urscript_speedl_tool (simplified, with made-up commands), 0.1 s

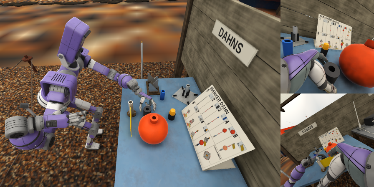R -343 549 429, 27 47 84, 95 0 -30, 96, tips 15 -12 123, 21 106 124, 4 106 125, -13 107 122. L 40 798 627, 3 64 -77, -100 0 -4, 82, tips 15 2 124, 23 -95 126, 6 -95 125, -10 -40 66. Base. Camera 1658, -1 71 71, 100 2 0

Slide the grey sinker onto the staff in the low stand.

right: speedl(in_tool([0.000, 0.000, 0.000, 0.00, 0.00, 0.00]), a=5)
right: rq_move(0)
right: set_thumb([0.000, 0.000, 0.000])
right: set_index([0.000, 0.000, 0.000])
right: set_middle([0.000, 0.000, 0.000])
right: set_ring([0.000, 0.000, 0.000])
left: speedl(in_tool([0.000, 0.000, 0.000, 0.00, 0.00, 0.00]), a=5)
left: rq_move(38)
left: set_thumb([0.000, 0.000, 0.000])
left: set_index([0.000, 0.000, 0.000])
left: set_middle([0.000, 0.000, 0.000])
left: set_ring([0.000, 0.000, 0.000])
set_base([0.000, 0.000, 0.00])
